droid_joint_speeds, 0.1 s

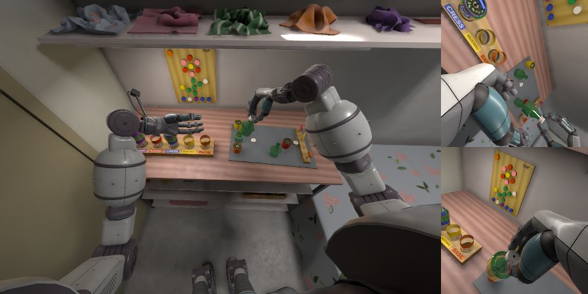R joints 31 41 -9 126 50 -88 33, 590 -232 315, 0 26 -96, 99 13 3, 21, tips 23 38 152, 33 81 154, 9 78 153. L joints 25 14 -6 123 65 -92 114, 565 14 336, 0 -100 0, -43 0 90, 79, tips 22 -8 153, 34 -107 154, 9 -108 155. Torso joints 553. Base. Head -8 53. Camera 122 -12 745, 60 -9 -80, -15 -99 0

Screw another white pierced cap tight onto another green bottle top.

[-0.46, -0.43, 0.52, -0.40, 1.40, 0.85, -1.32, 0.95, 0.000, 0.000, 0.000, 0.000, 0.000, 0.000, 0.000, 0.000, 0.000, 0.00, 0.00, -0.02, -0.02, -0.03, -0.03, 0.06, 0.33, 0.000, 0.000, 0.000, 0.000, 0.000, 0.000, 0.000, 0.000, 0.000, 0.009, 0.000, 0.000, 0.00, 0.00, 0.00]
